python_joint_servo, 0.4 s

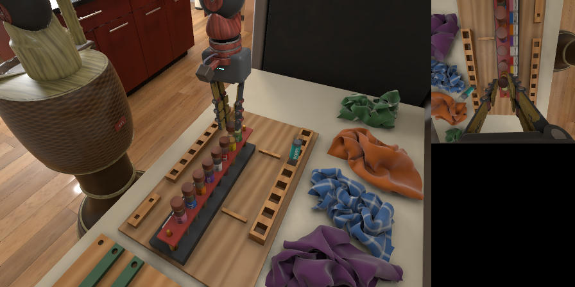R joints 7 17 30 88 -1 41 -85, 630 -76 195, 6 -2 -100, -98 20 -6, 24. Torso joints 253. Camera 759 -543 595, -25 67 -70, 95 31 -4
arm.servo_j([0.122, 0.305, 0.521, 1.532, -0.019, 0.716, -1.477])
arm.gripper.move(0.024)
torso.move(0.253)

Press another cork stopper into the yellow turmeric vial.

arm.servo_j([0.119, 0.310, 0.523, 1.530, -0.020, 0.711, -1.474])
arm.gripper.move(0.015)
